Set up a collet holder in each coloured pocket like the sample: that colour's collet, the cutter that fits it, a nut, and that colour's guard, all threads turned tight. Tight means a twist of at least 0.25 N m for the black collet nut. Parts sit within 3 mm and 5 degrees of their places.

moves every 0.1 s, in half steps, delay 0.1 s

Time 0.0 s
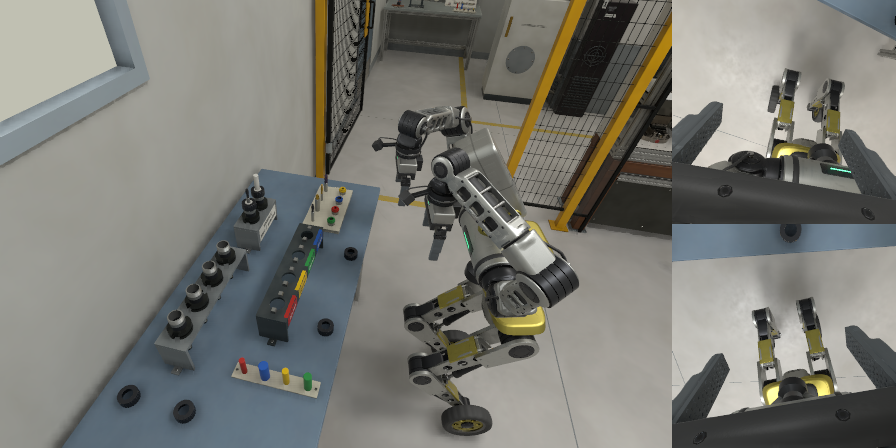C541 R552664474500600500506500600110e598631526 L562658416500600500506500600110e604635367

hold
R500496500 L500496500
R500486500e500486500 L500486500e500486500
R500474500e500472500 L500474500e500472500
R500462500e500460500 L500462500e500462500
R500452500e499458497 L500452500e501456503
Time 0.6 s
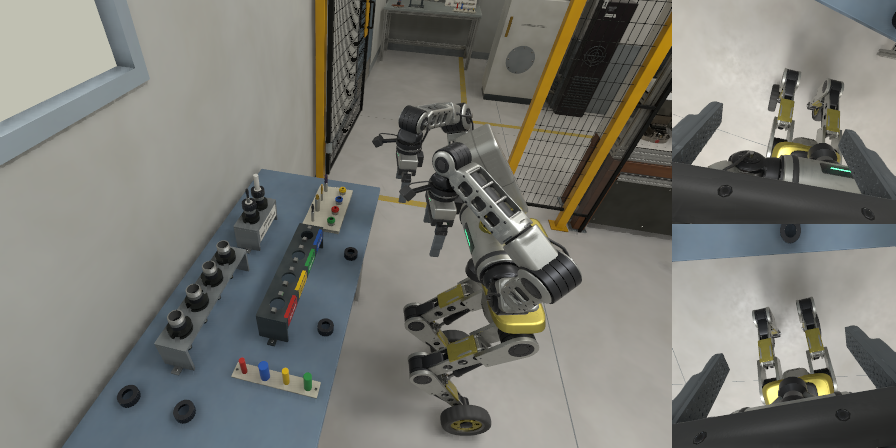C541 R552660474500600500506500600110e598628526 L562654416500600500506500600110e604632367

R500448500e499456497 L500448500e500454504
R500450500e499458497 L500450500e501456503
R500456500e500458500 L500456500e499458502
R500458500e500458500 L500458500e500458500
R500458500e500458500 L500460500e500458500
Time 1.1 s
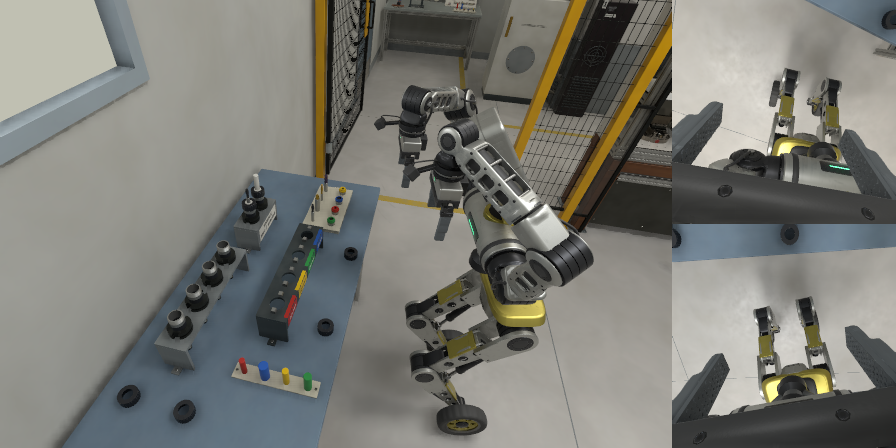C541 R552647474500600500506500600110e598617526 L562641416500600500506500600110e604621368

R500458500e500458500 L500458500e500458500
R500460500e500458500 L500460500e500458500
R500462500e499458502 L500460500e499460497
R500462500e499458502 L500460500e499460497
R500460500e500458500 L500460500e500458500
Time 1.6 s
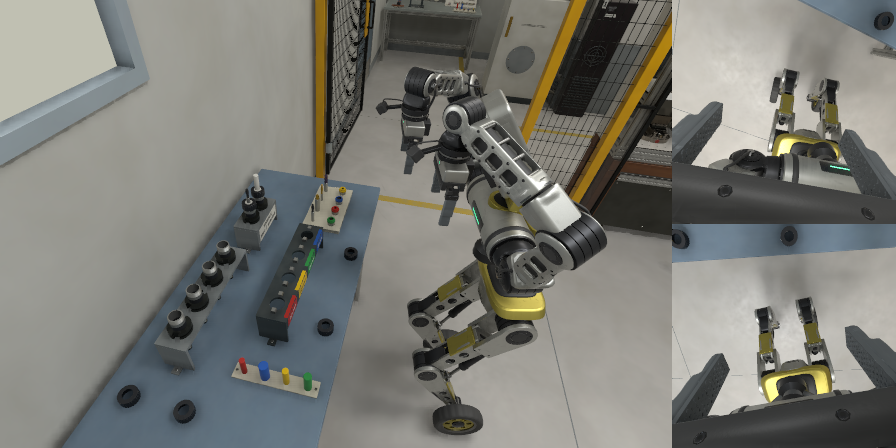C541 R552636474500600500506500600110e598605526 L562630416500600500506500600110e604609368

R500458500e500458500 L500460500e500458500
R500462500e502458501 L500464500e501458498
R500472500e500460504 L500472500e501462494
R500486500e500476504 L500484500e500478496
hold
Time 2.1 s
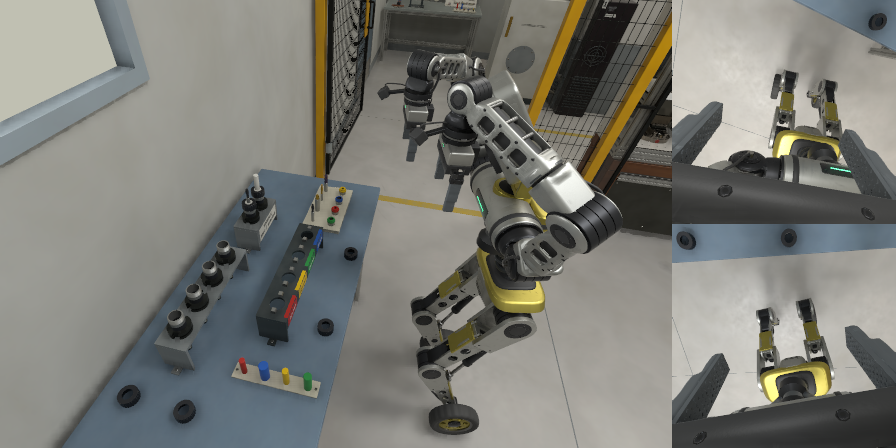C541 R552627474500600500506500600110e598594526 L562621416500600500506500600110e604599367

R500500500 L500500500
hold
hold
B500500501
B500500510
B500500525
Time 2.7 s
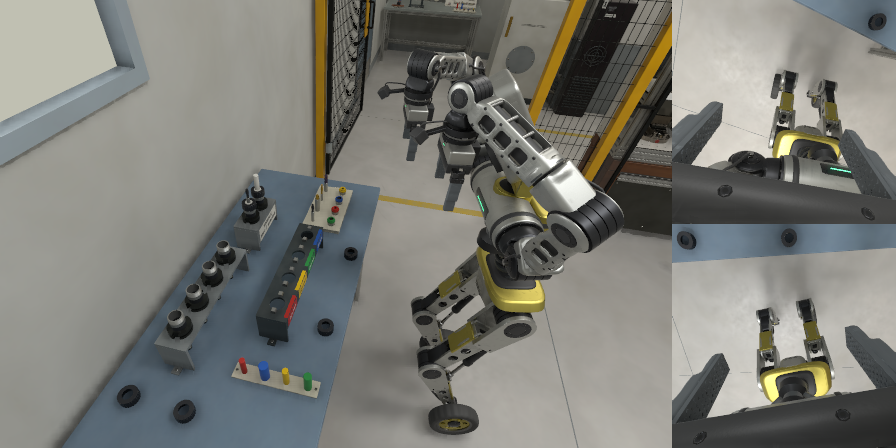C541 R552627474500600500506500600110e598593526 L562621416500600500506500600110e604598367

B500500541
R499500497 B500500554
R499500497 L501500498 B500500564
L501500498 B500500569
B500500570
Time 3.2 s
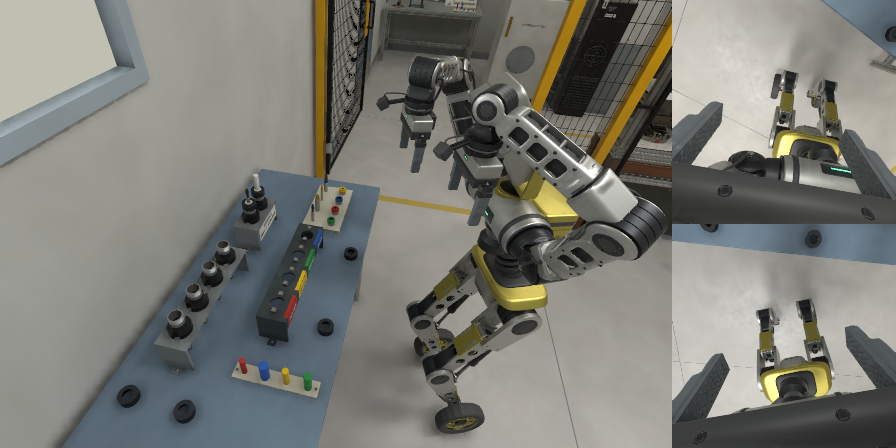C541 R551627458500600500488500599110e587593519 L571621403500600500488500599110e619598363

B500500566
B500500557
B500500545
B500500530
B500500514
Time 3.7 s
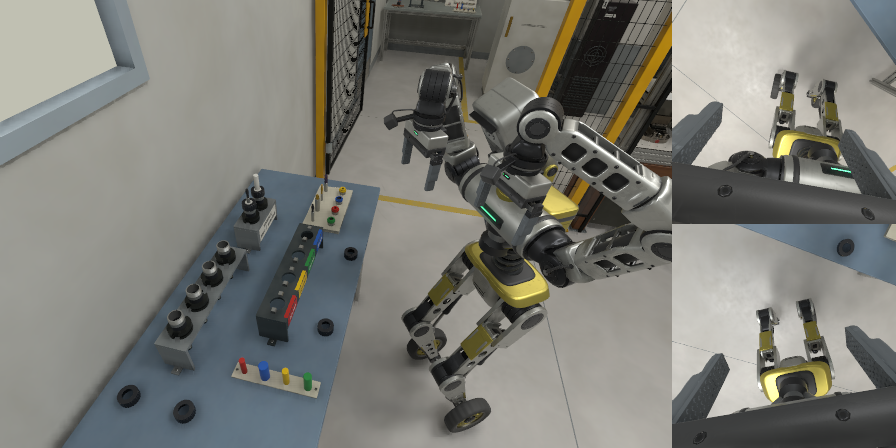C541 R553627440500600500467500595110e575593507 L584621391500600500467500594110e641598362

R501500503 L499500502 B507500508
B520500515
R496500500 L494500499 B535501528
R491502495 L493502496 B548502538
B556502545
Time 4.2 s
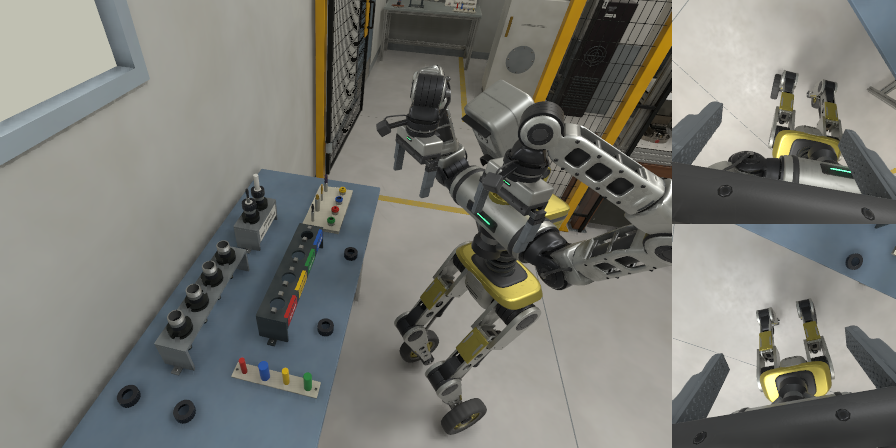C541 R547627434500600500462500593110e565593500 L581620386499600500462500593110e640598360

B559502548
B557503547
B551502542
B540502534
B527501523
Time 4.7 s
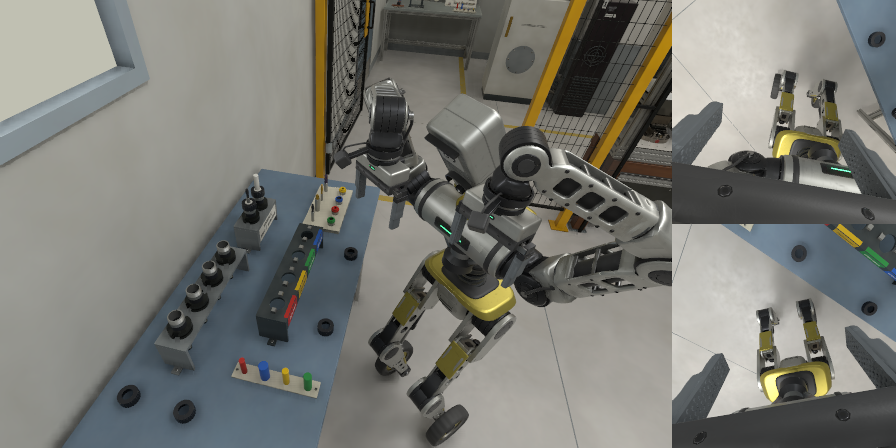C541 R523627404500600500446500584110e532593475 L565621363500600500446500584110e630598349

B512500510
L502498504 B503500497
B503500484
B508500473
R496502500 B513499462
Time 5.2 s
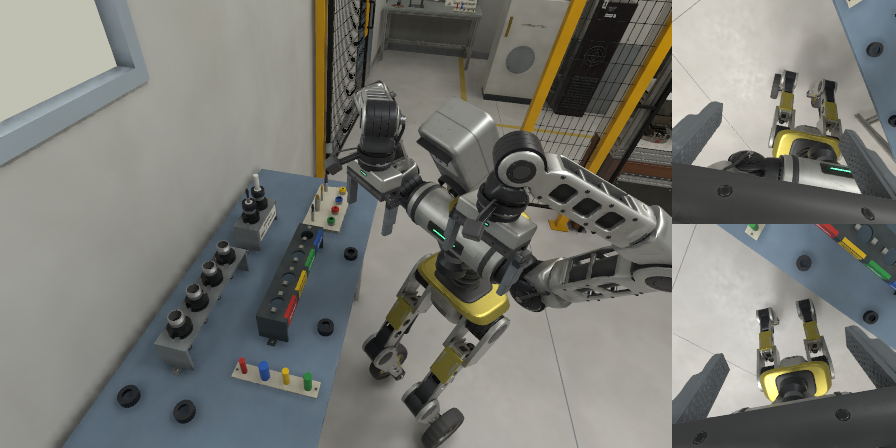C541 R519626401500600500446500584110e525593469 L561620360500600500446500584110e625598346

B517499453
B520499444
L497500501 B522499436
B524499429
B526498424
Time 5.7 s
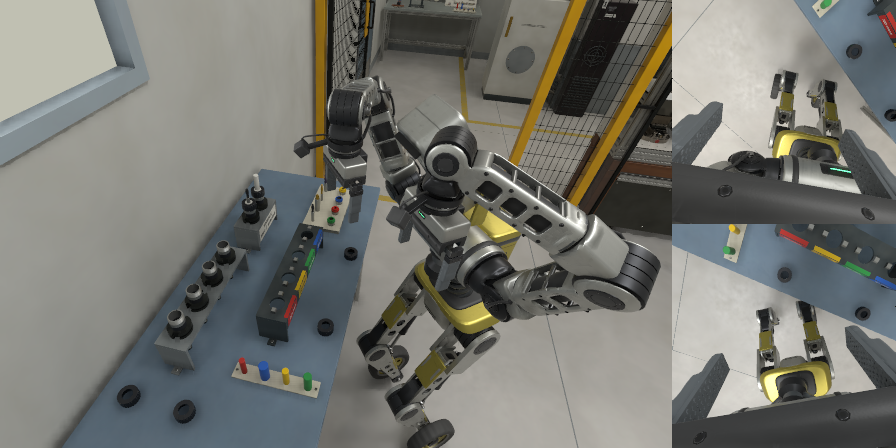C541 R504627413500600500464500593110e524593478 L537621364500600500464500593110e600598338

R499500502 B527498421
B527498420
B527498421
B527498423
B525498426
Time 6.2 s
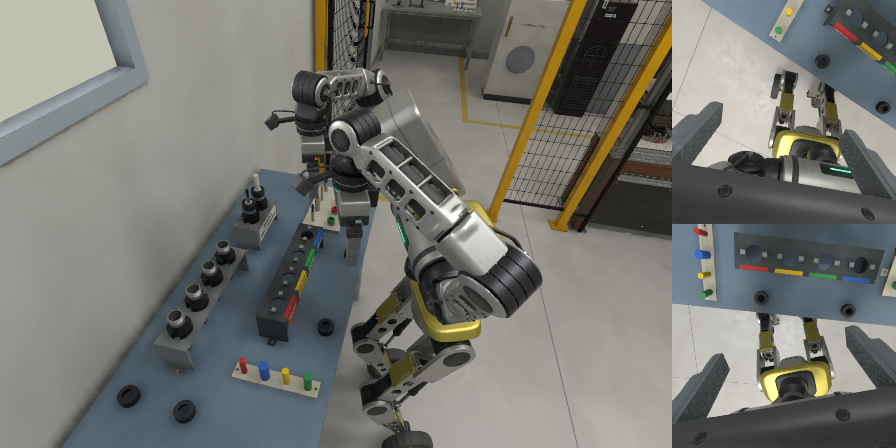C541 R488627434500600500493500600110e525593491 L505621378500600500492500600110e558598335

B523499431
B521499438
B518499447
L501500498 B515499456
B511500467
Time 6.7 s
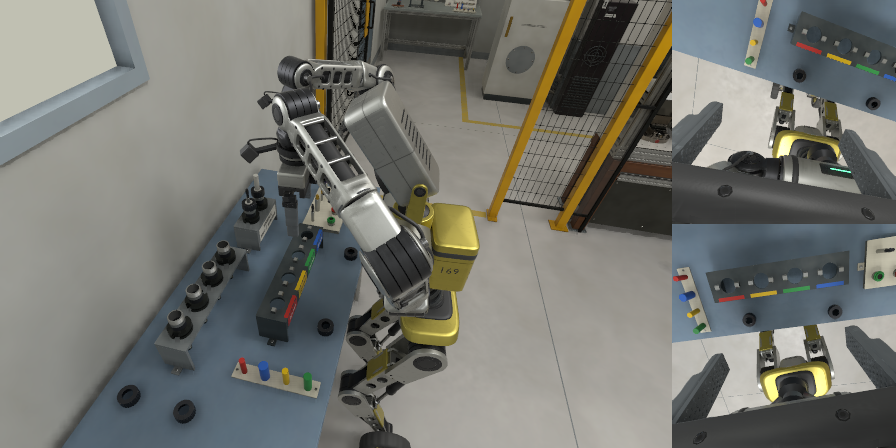C541 R480627453500600500514500599110e529593501 L485621394500600500514500599110e523598342

B507500478
B503500489
R501500498
L501500498
R499500497 L501500498
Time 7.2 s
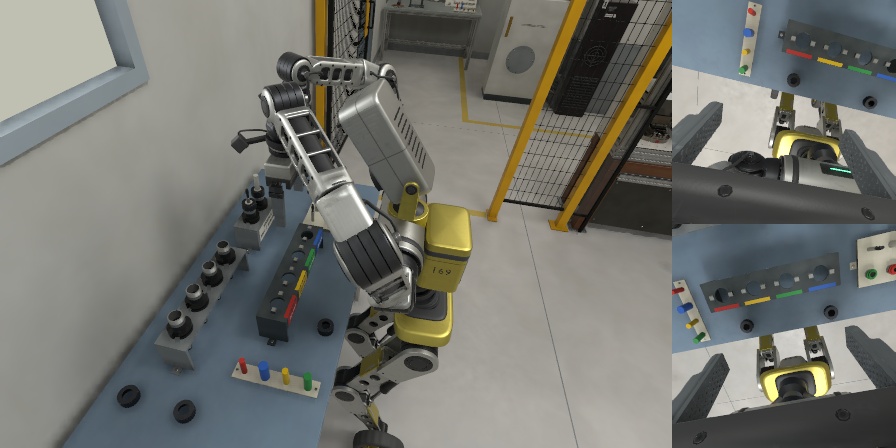C541 R479627460500600500521500598110e531593504 L479621401500600500521500598110e514598346

hold
hold
hold
L499500497
L497500493500498500500
L495500485501494503500
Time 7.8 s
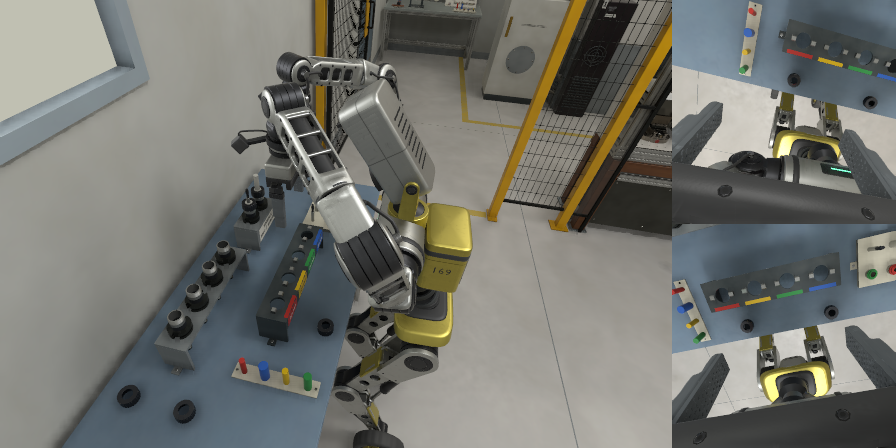C541 R479627459500600500521500598110e531593504 L479621400500600500521500598110e514598346

L492498474501490505500e515504486
L491498464501486505500e521504480
L487500455501482505500e524508475
L485502447503480507500e527512470
L485504435505478508500e531516465
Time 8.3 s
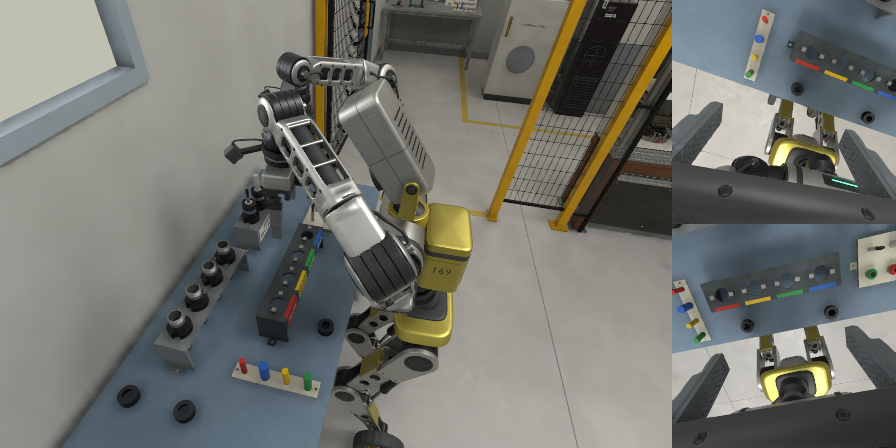C541 R479627459500600500521500598110e531593504 L477621391496600501509499600110e518599341

L488506427505474508500e534520460
L489510421505472508500e536524459
L489516414506472506500e537530457
L492524409507472504500e537536454
L493532407508472502500e536542452
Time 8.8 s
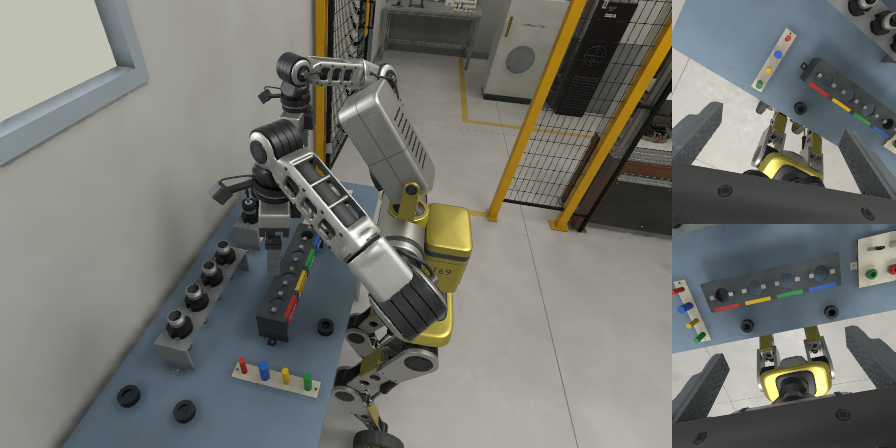C541 R479627459500600500521500598110e531593504 L473624371489599505485493599110e527605330

L494540408511472502500e533550452
L496552414512474500500e529556452
L496562421511478497500e523562453
L495570427510480495500e516564458
L493578438510484495500e511568462
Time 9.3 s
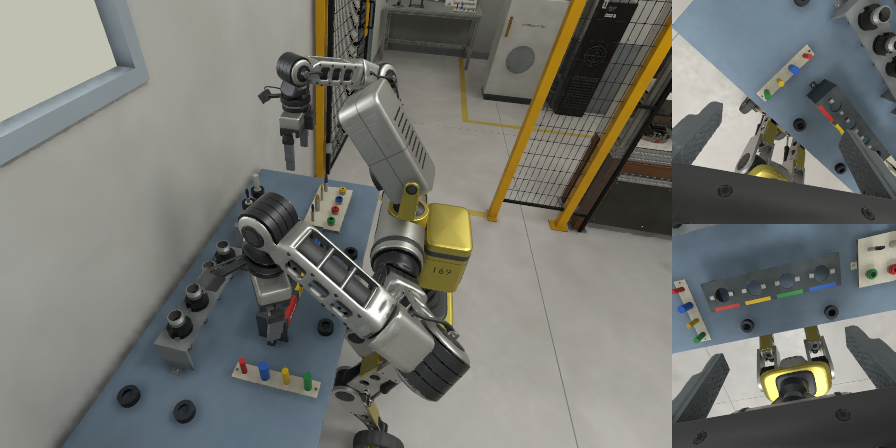C541 R479627459500600500521500598110e531593504 L472637348487598513463483591110e535620317

L491584453511488493500e504570465
L488588469511492493500e495572469
L484590484510496492500e485570475
L483590497505502491500e475566480
L479586511503506490500e467562485
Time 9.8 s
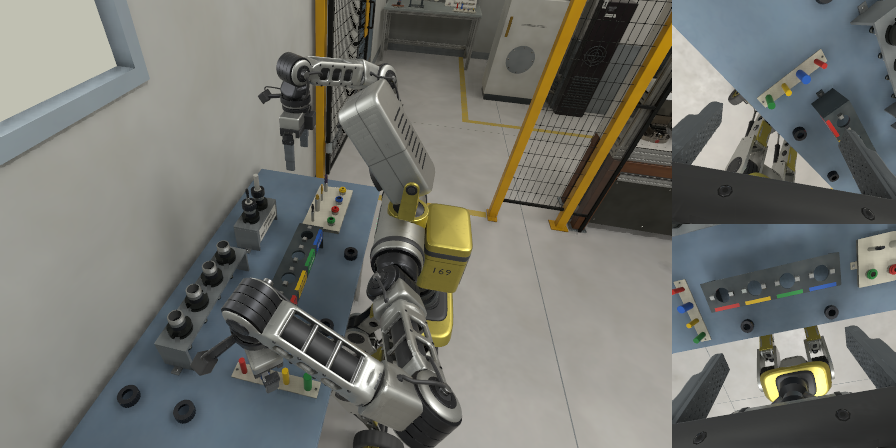C541 R479627459500600500521500598110e531594504 L469660338492597522454477586110e535639308

L477580523502508492500e460560490
L476576532501512494500e456554495
L478568540499514495500e452548499
L479560546496516495500e452538502
L479552550494518499500e450530505
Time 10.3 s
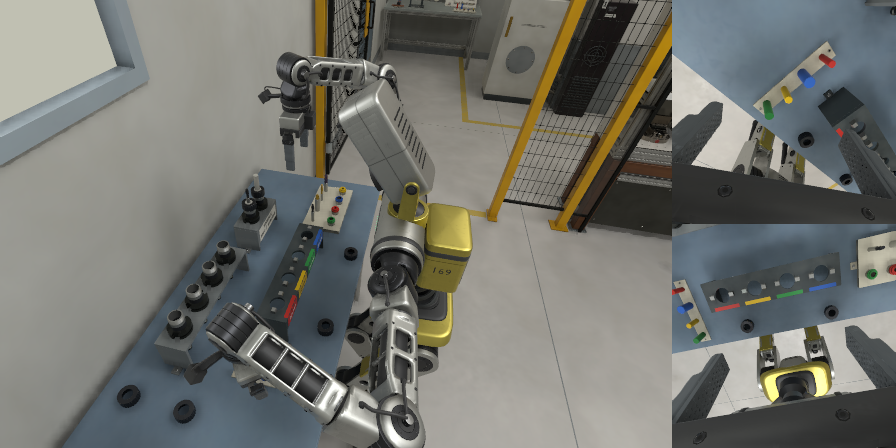C541 R479627459500600500521500598110e531593504 L463680346501597523462479590110e524654306

L479546550493520500500
L482538550490520501500
Re500498500 L484532546490518501500e452510513
L487526541489518503500e459502515
Re501498498 L488520539488518504500e461494514
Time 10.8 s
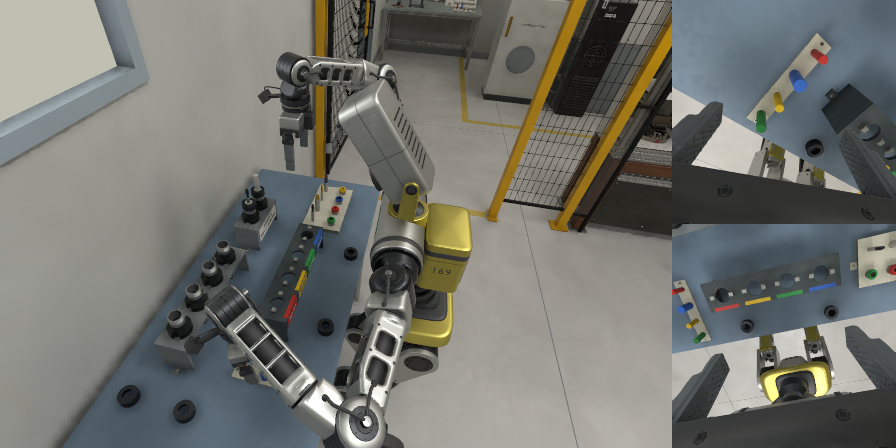C541 R478627459500600500521500598110e531593504 L458691359504599515477486596110e511660309

L490520536488516504500e462496517
L491514527488512504500e473496514
L494512522491512504500e476494513
L493508519492510505500e481490512
L495506516493508503500e483494509
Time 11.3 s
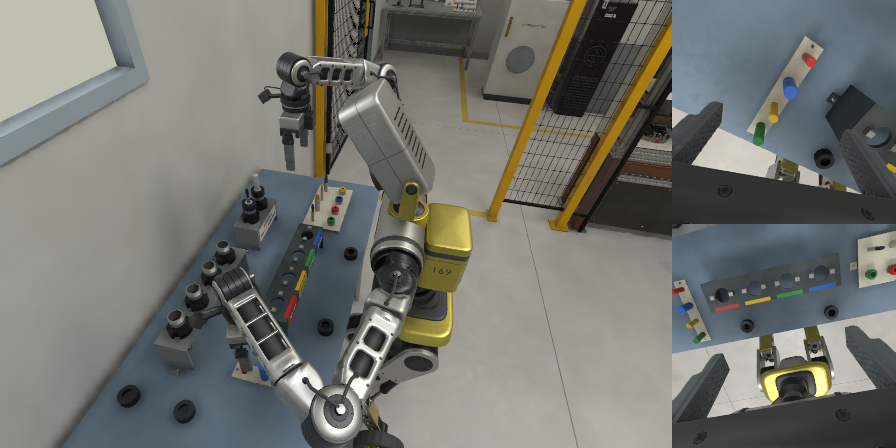C541 R479627459500600500521500598110e531593504 L455695367502600504491496600110e502659313

L498504511495506501500e485496510
L499504506496504500500e493494503
L498502503497502501500e497494501
hold
hold
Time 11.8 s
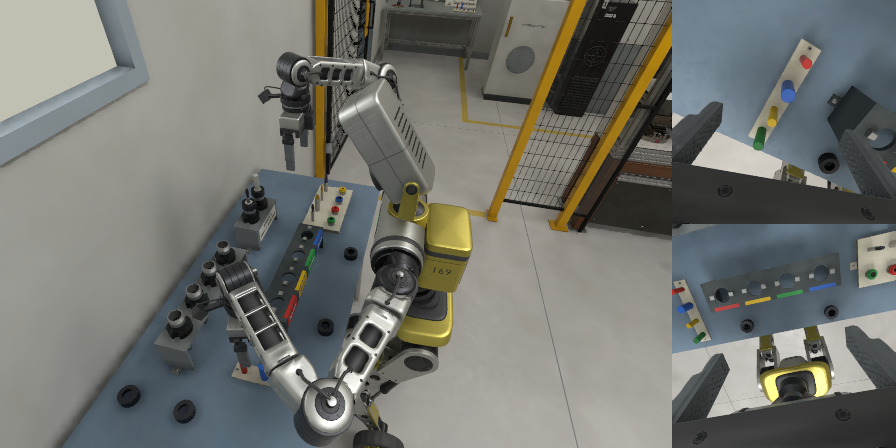C541 R479627459500600500521500598110e531593504 L455696369500600500495500600110e499657314

R505516519500502500460 L483500517500502500460
R512534542500504500460e509512555 L462500536500504500460
R518552564500506500460e513524580 L441500556500508500462
R522564576500508500470 L427500568500512500500
R523568582500512500500e521540594 L421500574500514500500
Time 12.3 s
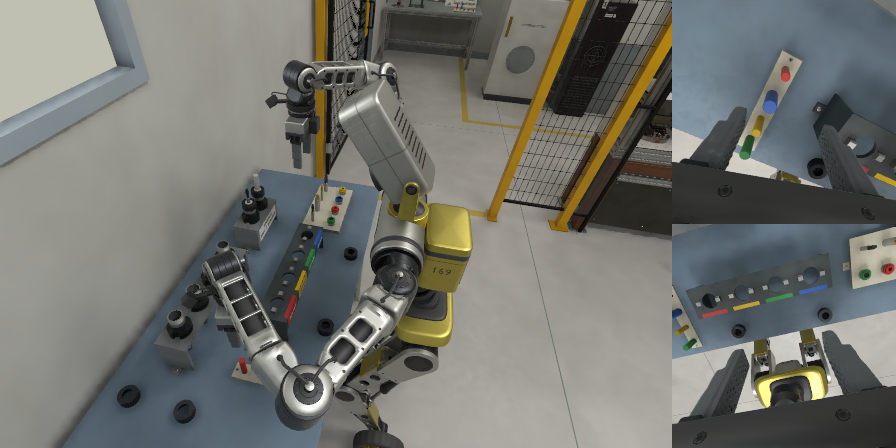C541 R481635469500600500524500597056e533596514 L446696378500600500500500600058e490657320

R524568584500516500500e522546592 L422500575501514503500
R525568583500518500500e521556590 L421502574501514503500
R525568583501518498500 L421502574500514500500
R523568582500518500500 L421502574500514500500
R523570582500520500500e534568572 L421502574501512503500
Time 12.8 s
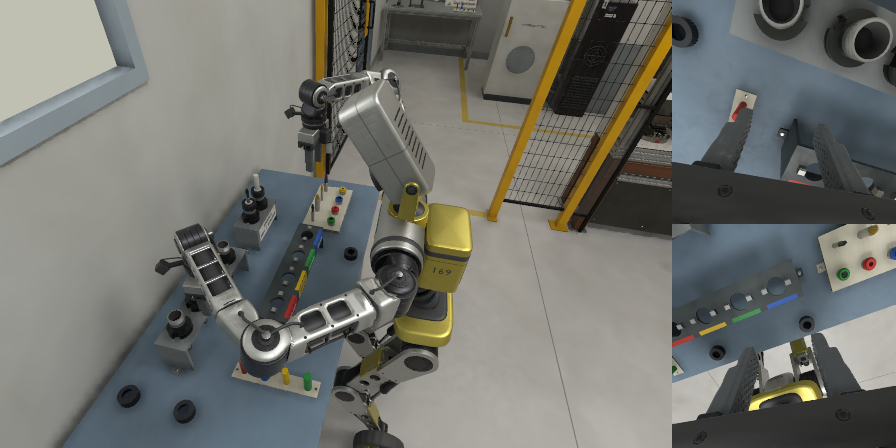C541 R488654491500600500539500592051e540609537 L425696398501600500512500599058e471655341

R525568583500520500500 L424506569501512503500
R525568583501520498500 L430512563501512503500
R525568583501518498500 L449520546501510503500
R525568583501518498500e544588547 L470524526499506502500
R525568583500520500500 L488518509
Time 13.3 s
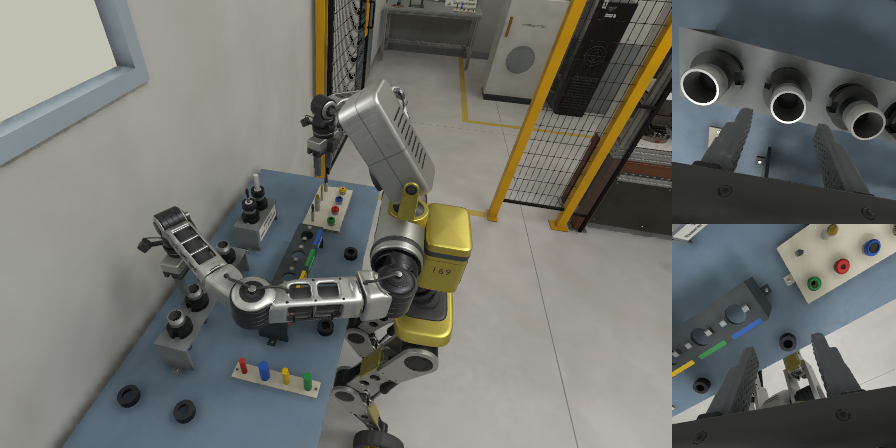C541 R495672513500600500554500584051e551628554 L408699413500600500522500597058e462655365

R523568582500520500500
R523568582500518500500
R523568582503518499500
R525570583503520499500
R525570583500520500500
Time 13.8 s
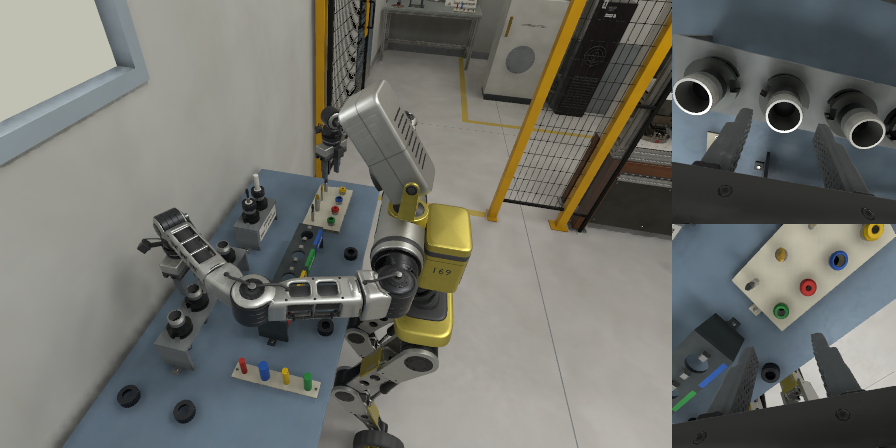C541 R501691535500600500569500573051e564652562 L407701414500600500523500597058e462655367

R525568583500520500500
R524568584503518499500e547542491
R522568583503518499500
R524568584502520501500
R522568583502518501500
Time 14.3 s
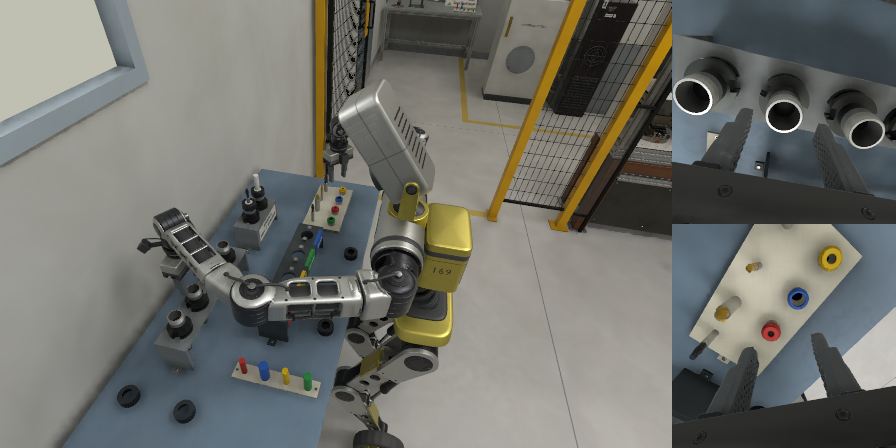C541 R507708555500600499579500561051e578667560 L407701414500600500523500597058e462655367

R523568582500516500500
R522568576500512500500
R518568567502510501500
R512558547502506501500
R505544526
